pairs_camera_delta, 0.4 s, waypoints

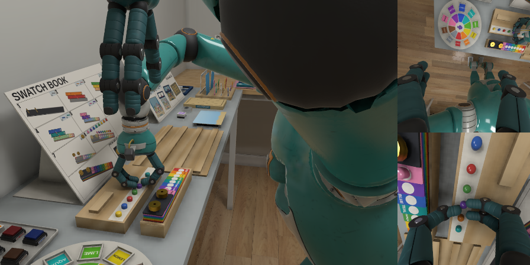R -145 129 773, 0 93 36, -100 1 -3, 6, tips 0 -12 130, 12 12 131, -12 11 130. L -71 -59 388, -1 93 36, 10 -36 93, 126, tips 0 75 145, 12 -74 147, -12 -74 147. Base. Camera 431, 0 -93 -36

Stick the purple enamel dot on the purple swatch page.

R: position x=+0 y=+0 z=+0 grip=-6 thumb thumb_x=+0 thumb_y=+3 thumb_z=-3 index index_x=+0 index_y=-4 index_z=-2 middle middle_x=+0 middle_y=-5 middle_z=-1 | L: position x=+0 y=+0 z=+0 rotation rx=-0.1 ry=+0.0 rz=-0.1 | base forward=+0 left=+0 turn_left=+0.0
